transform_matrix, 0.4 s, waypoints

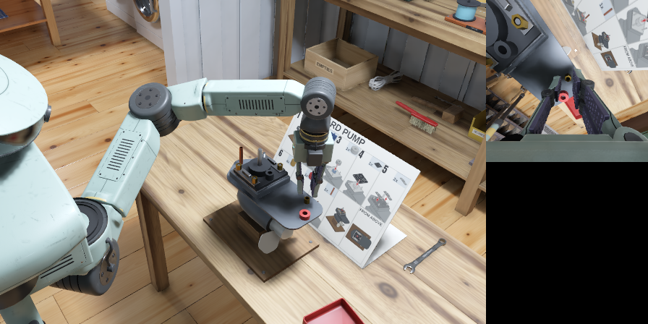R 754 -71 250, 0 0 -100, 80 -60 0, 20. Base. Camera 112 -639 1008, 48 61 -63, 79 -61 0
matrix: 0.602 0.798 -0.002 0.754 0.798 -0.602 0.003 -0.071 0.001 -0.004 -1.000 0.250; gripper: 0.020
base: 0.000 0.000 0.000

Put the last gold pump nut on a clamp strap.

matrix: 0.590 0.807 -0.002 0.753 0.807 -0.590 0.001 -0.074 0.000 -0.002 -1.000 0.246
